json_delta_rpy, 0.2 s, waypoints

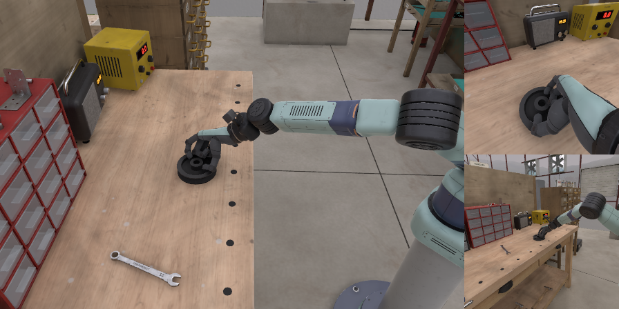R 570 504 25, -2 65 -76, 100 5 1, 31, tips 16 15 107, 16 79 108, 6 43 71, -10 40 62, -21 39 57. Camera -49 944 705, 56 -52 -65, -68 -73 0

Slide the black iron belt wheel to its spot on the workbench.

{"arm": {"position": {"x": -1.6, "y": 1.5, "z": 6.7}, "rotation": {"roll": 0.5, "pitch": 0.5, "yaw": 0.2}, "thumb": {"thumb_x": 0.0, "thumb_y": -0.4, "thumb_z": 0.2}, "index": {"index_x": -0.3, "index_y": -0.2, "index_z": 0.0}, "middle": {"middle_x": 0.0, "middle_y": 0.1, "middle_z": 2.8}, "ring": {"ring_x": 0.0, "ring_y": 1.2, "ring_z": 8.7}, "little": {"little_x": 0.4, "little_y": 0.7, "little_z": 6.6}}}
